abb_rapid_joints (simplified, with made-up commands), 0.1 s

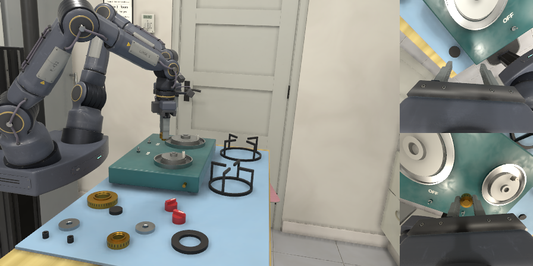R joints -25 43 16 87 -29 67 21, 442 35 998, -1 0 -100, 53 -85 0, 28. L joints -25 7 -32 112 -19 62 -39, 372 289 1031, 0 -1 -100, -66 -75 0, 67. Torso joints 530. Base. Camera 763 -989 1274, -18 95 -24, 98 20 5
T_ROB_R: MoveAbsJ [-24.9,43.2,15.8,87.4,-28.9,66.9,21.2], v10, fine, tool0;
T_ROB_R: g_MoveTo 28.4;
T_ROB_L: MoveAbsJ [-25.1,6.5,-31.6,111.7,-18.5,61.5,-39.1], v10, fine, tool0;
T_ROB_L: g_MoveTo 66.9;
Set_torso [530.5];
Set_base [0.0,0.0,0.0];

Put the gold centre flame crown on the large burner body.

T_ROB_R: MoveAbsJ [-29.8,51.5,16.2,74.9,-29.0,71.5,23.0], v500, fine, tool0;
T_ROB_R: g_MoveTo 19.5;
T_ROB_L: MoveAbsJ [-21.6,4.3,-33.2,112.0,-19.7,61.8,-49.1], v300, fine, tool0;
